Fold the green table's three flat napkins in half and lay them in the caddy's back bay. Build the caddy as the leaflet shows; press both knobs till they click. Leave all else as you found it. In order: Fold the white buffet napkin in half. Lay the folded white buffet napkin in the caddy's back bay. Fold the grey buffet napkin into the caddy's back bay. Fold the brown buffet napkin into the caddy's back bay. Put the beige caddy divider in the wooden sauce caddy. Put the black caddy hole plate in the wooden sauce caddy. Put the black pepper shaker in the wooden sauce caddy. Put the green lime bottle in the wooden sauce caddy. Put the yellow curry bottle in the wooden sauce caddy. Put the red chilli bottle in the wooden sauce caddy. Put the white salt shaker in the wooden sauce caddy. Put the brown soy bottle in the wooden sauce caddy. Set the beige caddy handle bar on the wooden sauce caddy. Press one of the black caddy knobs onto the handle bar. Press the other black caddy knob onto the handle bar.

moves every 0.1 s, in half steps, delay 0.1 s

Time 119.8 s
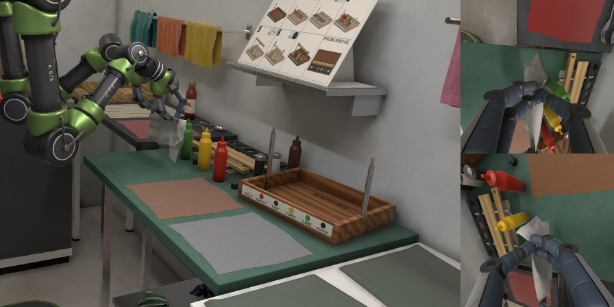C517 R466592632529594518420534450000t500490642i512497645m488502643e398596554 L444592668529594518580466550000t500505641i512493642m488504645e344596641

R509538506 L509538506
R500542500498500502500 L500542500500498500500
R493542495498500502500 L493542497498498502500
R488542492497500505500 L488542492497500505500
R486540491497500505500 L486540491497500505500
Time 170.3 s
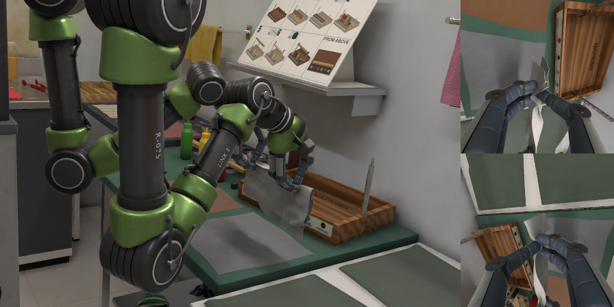C517 R543590502529594519421535450000t500497641i512507645m488506645e476597425 L522591535529594518580466550000t500505641i512493644m488493644e423596514

R506500560504490487500 L498496551511488494500
R510500571503488485500 L500496559513488491500
R513498577505488485500 L503496565515488491500
R517498576505488485500 L505496564515488491500
R519500576505488485500 L509496566515488493500
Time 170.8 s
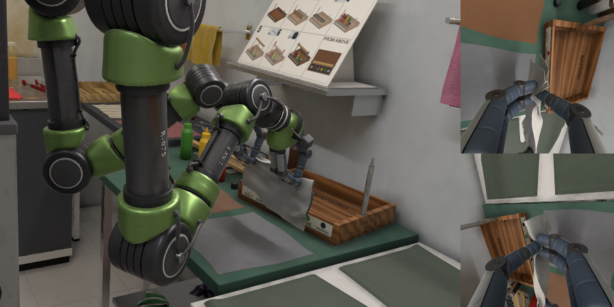C517 R545590514535591523427542445000t500497641i512507645m488506645e478596429 L522590545532591527574459553000t500505641i512493644m488493644e422597514

R521500575505488485500 L513498565515490493500
R525500575505490485500 L517498564515490493500
R529498572503490485500 L523498563515492493500
R534498571503492485500 L527498562513494493500
R540498568504492487500 L532498559513494493500
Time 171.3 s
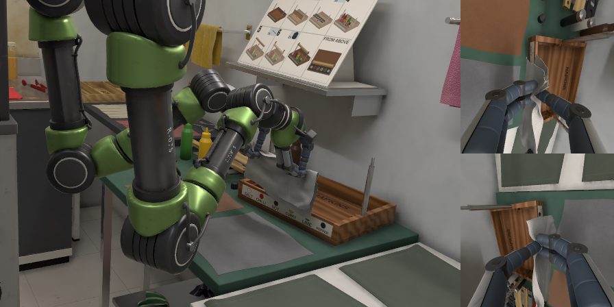C517 R550590527542587527435549442000t500497641i512507645m488506645e481595437 L525590557533587536569451553000t500505641i512493644m488493644e423596515

R545500564504492487500 L536500558513496495500
R549502560504492487500 L542502555513498495500
R552502557501494485500 L547502554513500495500
R554504555502494487500 L551504551512502498500
R555506552502496487500 L555506550512504498500
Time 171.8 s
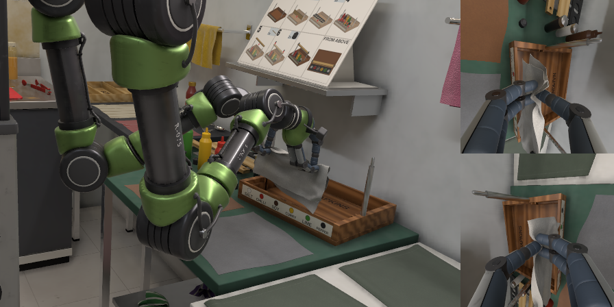C517 R560590541548582530443556439000t500497641i512507645m488506645e486593444 L534590570535582545566444550000t500505641i512493644m488493644e428596517

R557508550502496487500 L557510550512504498500
R556510548 L559512549510506498500
R556512548500496492500 L559512549510504498500
R556512548501498494500 L559510549508504498500
R557512550501498494500 L559512549
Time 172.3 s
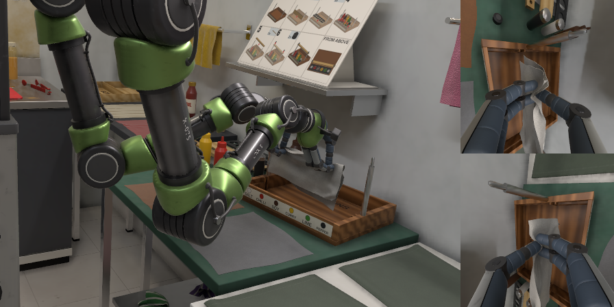C517 R570592550552579531448559438000t500497641i512507645m488506645e491590452 L544592579537579549567441545000t500505641i512493644m488493644e436594520

R557512550 L557512552
R557512552 L557512552
R557514550 L557512552
R557514550 L557514552
R557514550 L557516552
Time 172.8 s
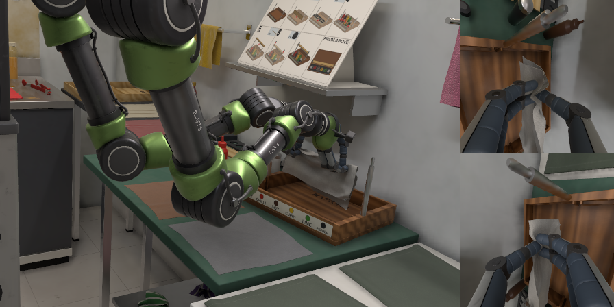C517 R583595561554578532450560438000t500497641i512507645m488506645e498584460 L557595590537578550567440543000t500505641i512493644m488493644e446591525

R557514550 L557516550
R555516552 L555514552
R555516550 L555516550
R555516550 L555516550
R552516545 L552516545
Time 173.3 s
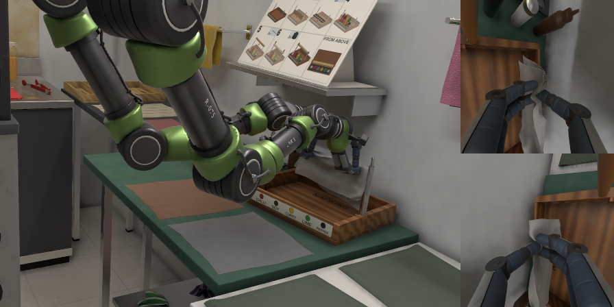C517 R594599571554578532450560438000t500497641i512507645m488506645e506576470 L568599600537578550567440543000t500505641i512493644m488493644e456585531

R544514538 L545512540
R534510530 L534510530
R523506522 L525506522
R513502512
L505500505
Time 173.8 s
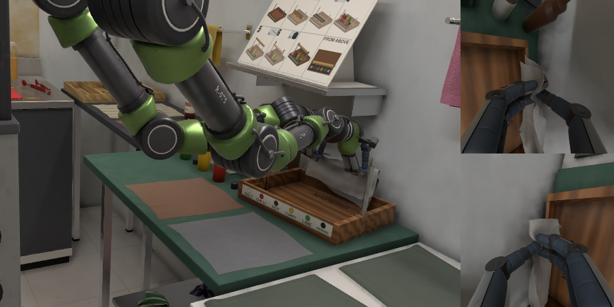C517 R602602578554578532450560438000t500497641i512507645m488506645e513566478 L576602607538578550567440543000t500505641i512493644m488493644e464579536

hold
hold
hold
hold
hold
R499496496
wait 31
R495500493 L495500495
R490506490 L490506492
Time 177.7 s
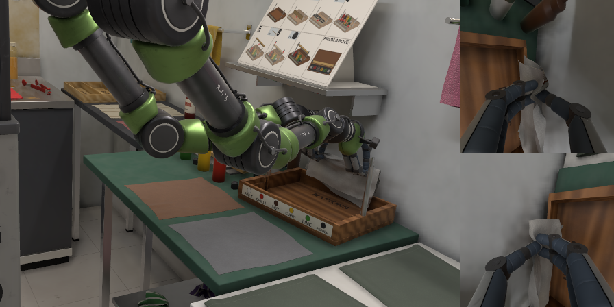C517 R603602579554578532450560438000t500497641i512507645m488506645e514564479 L577602608538578550567440543000t500505641i512493644m488493644e465579537

R485514485 L485514487
R480520482 L481520485
R480526482 L480526484500502500500
R480532484 L480532484
R483534485 L483534485
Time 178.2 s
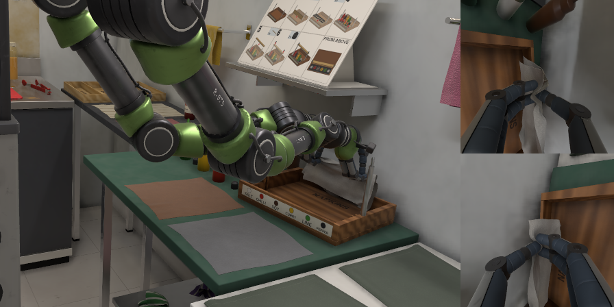C517 R600605577554578532450560438000t500497641i512507645m488506645e512568476 L574605606538578550567440543000t500505641i512493644m488493644e462581535

R485534485 L483536485
R482534481 L482534483
R480530480 L480530482
R477528478 L477528478
R477528476 L475528476
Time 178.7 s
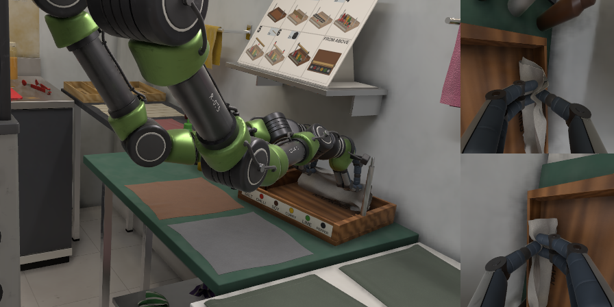C517 R597612574554578532450560438000t500497641i512507645m488506645e509572473 L571612603538578550568440542000t500505641i512493644m488493644e458584533

R475526476 L475526476
R475526476 L475526478
R475526476 L475526478
R477528476 L475528478
R477528476 L475528478
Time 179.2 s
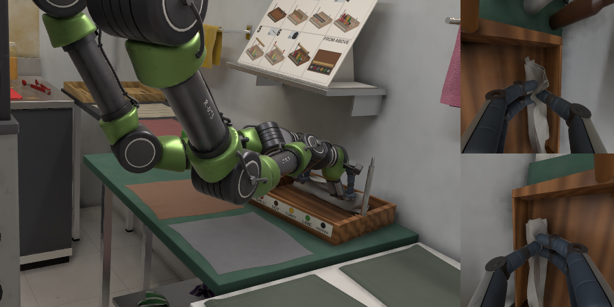C517 R592617570554578532450561438000t500497641i512507645m488506645e505576469 L566618599538578550568440542000t500505641i512493644m488493644e453587530

R475526476 L475526478
R475524476 L475526476
R475526476 L475524476
R477520478 L477522476
R478518480 L480518480
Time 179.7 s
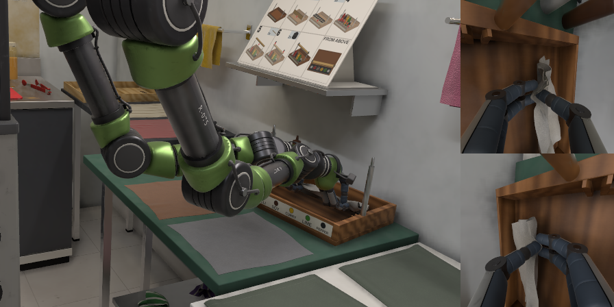C517 R588623565554578532450560438000t500497641i512507645m488506645e502581465 L562623595538578550568440542000t500505641i512493644m488493644e448589527

R482512483 L482514483
R485510487 L485510487
hold
hold
hold
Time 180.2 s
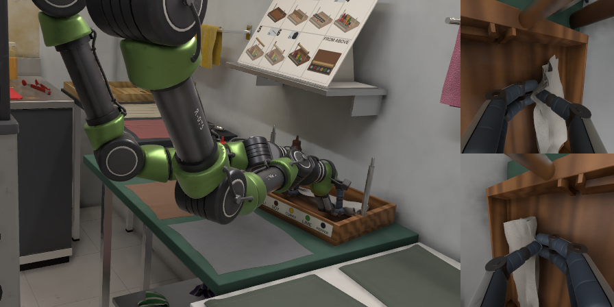C517 R585625563554578532450560438000t500497641i512507645m488506645e499583462 L559626592538578550568440542000t500505641i512493644m488493644e445591526

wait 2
R497498496
R495498493 L498498498500498500500
R490498490498500500500 L497498496
R487498488 L495498495
R487498488t500514493m500487494 L495498495t500488494i500511495m500510495
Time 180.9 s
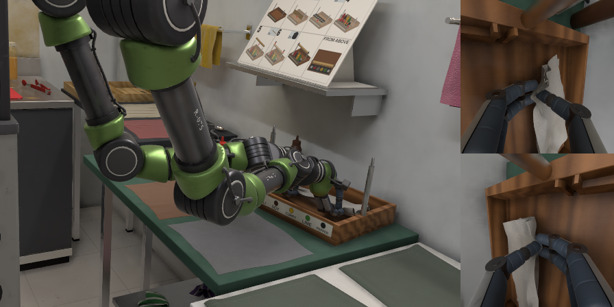C517 R584626562554578532450560438000t500497641i512507645m488506645e499584461 L559626592538578550567440543000t500505641i512493644m488493644e445591525

Rt500509496i500490496m500491496 Lt500491497i500509497m500508497
R497494496t500497502i500500499m500501500 L500496498t500492497i500507497m500507497
Rt500489504i500506501m500506501 L500494500t500496499i500504498m500504498
R502494502t500487504i500508501m500508501 L502492502t500505502i500497501m500497501
R502492502t500486503i500510502m500509502 L503492504t500512504i500492502m500491502
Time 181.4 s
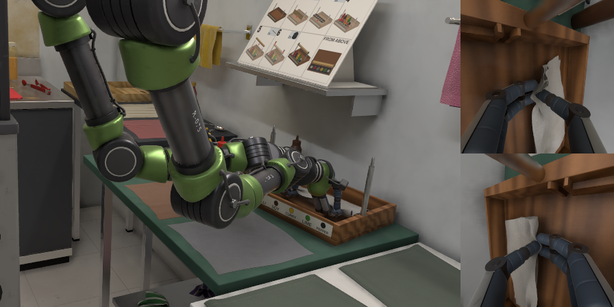C517 R583625561554578531450560437000t500494643i512508645m488508645e498585460 L558626592538578550567440543000t500505642i512492645m488493645e444591525

R502492502t500493501i500506501m500506501 L503492504t500512504i500492502m500491502
R502490502t500494500i500506500m500506500 L502492502t500512502i500491501m500490501
R504492501i500504500 L502492502t500505500i500496500m500495500
R504492501t500495500i500505500m500505500 L502492502t500506500i500493500m500493500
R502492500t500496500i500504500m500505500 L502492502t500503500i500496500m500496500
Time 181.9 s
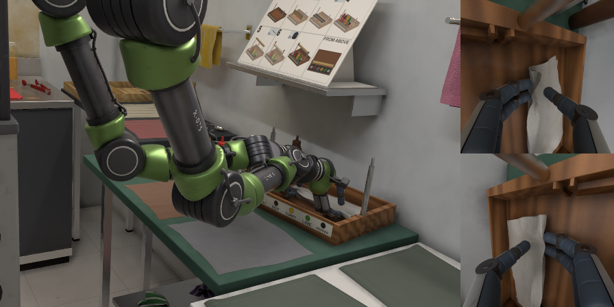C517 R584624562554578531450560437022t500480645i512519646m488519646e498584460 L559624592538578550567440543020t500520646i512483647m488482646e445591526

R495492497i500503500 L495492497t500504500i500495500m500496500
R488492490t500497500i500503500m500503500 L488492490t500504500i500496500m500497500
R478490480t500498500 L478488480t500503500m500497500
R472484473t500498500i500503500m500502500 L472484473t500503500i500497500m500497500
R470478471i500502500 L469478469
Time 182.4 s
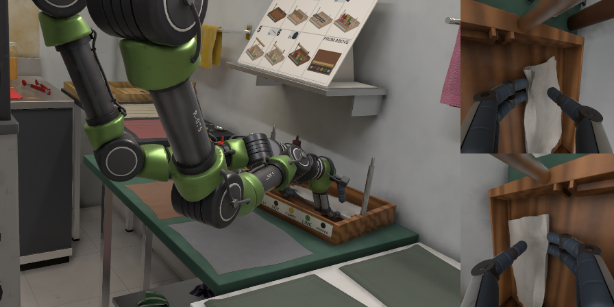C517 R583623561554578531450560437032t500475645i512524647m488524646e498585459 L558623592538578550567440543032t500525646i512476647m488476646e444591525

R472470473t500498500i500502500m500502500 L470470471t500502500i500498500m500498500
R475464476 L473466475
R475460478 L475462476
R475462478500500502500 L475462476
R473464477 L473464475498500502500
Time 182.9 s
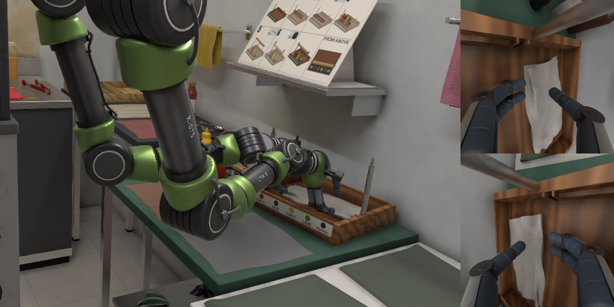C517 R578618557554578531450560437036t500472645i512526647m488526646e494588454 L553618587538578550567440543037t500528646i512474647m488474647e439593522

R473466475499502504500 L470466471496498503500
R470470473498502509500 L467470470493496504500
R470472473496504513500 L467470470489496504500
R470474473497504515500 L467474470485496505500
R473478475495506517500 L470478471483496507500
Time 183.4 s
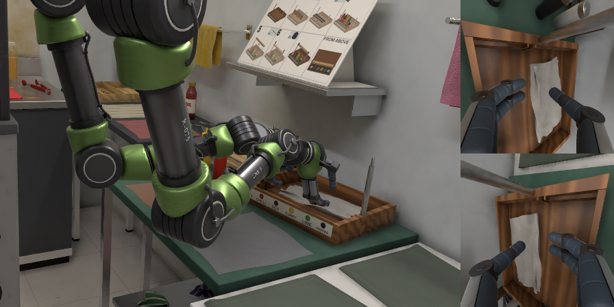C517 R573612552551580530447557438037t500472645i512526647m488526646e491590450 L547612582536580548567442546037t500528646i512474647m488474647e435594520

R477482476497506515500 L473482475485494507500
R482486481496504513500 L478486480487496505500
R485490485498504511500 L483490485491496504500
L490494490
hold
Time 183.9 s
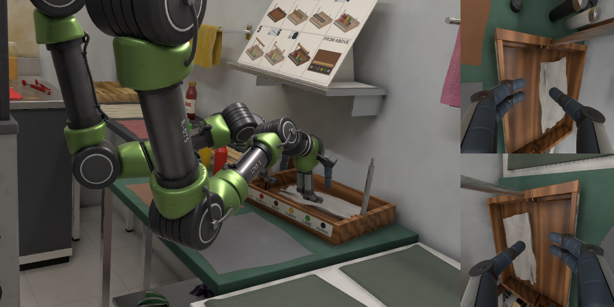C517 R568609548544585527440551438037t500472645i512526647m488526646e490591449 L542609577532585541568449553037t500528646i512474647m488474647e433595520

L497496496498500500500
hold
L498498498
hold
R497498496 L497500496
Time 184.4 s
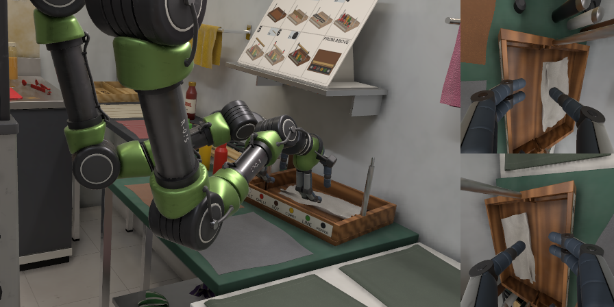C517 R568608548543586527439550439037t500472645i512526647m488526646e490591450 L542608577531586540568451554037t500528646i512474647m488474647e434595520

R491498485499502504500 L494500489496502503500
R482498471498504509500 L485498476493504504500
R469500449495508517500 L473500458485506507500
R458502431493512524500 L464500444480508510500
R448504421491514526500 L457504435476510513500
R443504418491514528500 L453506430474510515500
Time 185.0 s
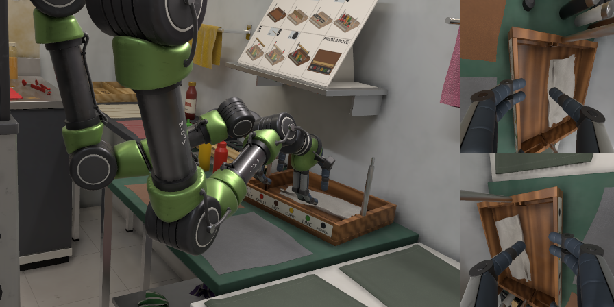C517 R564609542538589524433544440037t500472645i512526647m488526646e489592447 L539609572529589534571456555037t500528646i512474647m488474647e432595519

R441508418489512529500 L449508431474510515500
R439510418489512529500 L448510431474510515500
R435512421487510527500 L444514434476510515500
R434516423487510525500 L442516434477508517500
R432520426486508523500 L440520436479508518500
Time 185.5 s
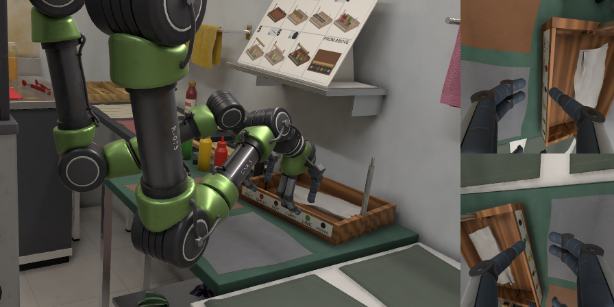C517 R552611526522596516422527444037t500472645i512526647m488526646e484594439 L529611558522596517578472556037t500528646i512474647m488474647e426596517

R433526428486508523500 L438526437482508520500
R433532430486506523500 L439532439484506522500
R434536434486506523500 L439536441486506521500
R439536441485504519500 L444536446488504521500
R445534448487504517500 L448534455490504520500
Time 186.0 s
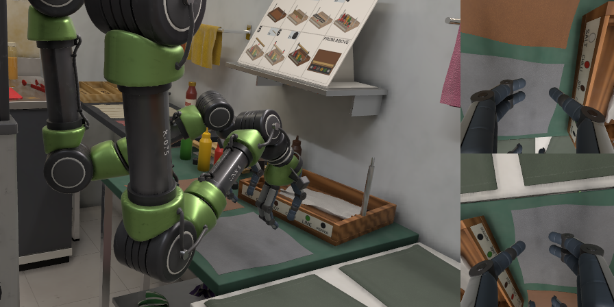C517 R539616512508599507416510446037t500472645i512526647m488526646e479596431 L517616546510599505583489554037t500528646i512474647m488474647e420597515

R457528460488502513500 L458528465493504516500
R468522472492502510500 L468522474494502511500
R480512484 L480514484497502507500
L490506492
hold
